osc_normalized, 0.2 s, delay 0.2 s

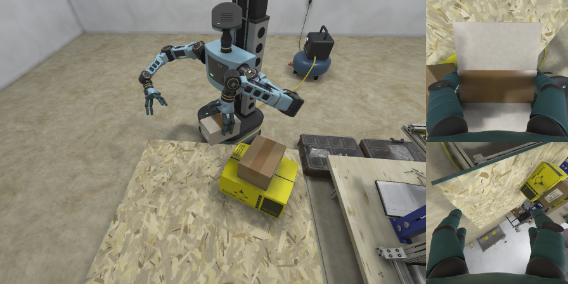R 502 -146 213, 18 81 -55, -66 52 55, 112, tips 19 -66 131, 19 66 131, -19 67 131, -19 -66 131. L 378 349 364, 24 -4 -97, -15 -99 1, 103, tips 19 60 131, 19 -60 131, -19 -63 131, -19 63 131. Camera 801 873 1004, -38 -54 -75, -79 61 -3

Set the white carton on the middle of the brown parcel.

[-0.001, 0.002, 0.001, 0.000, 0.000, 0.000, -1.00, 0.000, 0.000, 0.000, 0.000, 0.000, 0.000, 0.000, 0.000, 0.000, 0.000, 0.000, 0.000, -0.086, 0.275, 0.068, 0.003, 0.002, 0.170, -0.58, 0.000, 0.000, 0.000, 0.000, 0.000, 0.000, 0.000, 0.000, 0.000, 0.000, 0.000, 0.000]
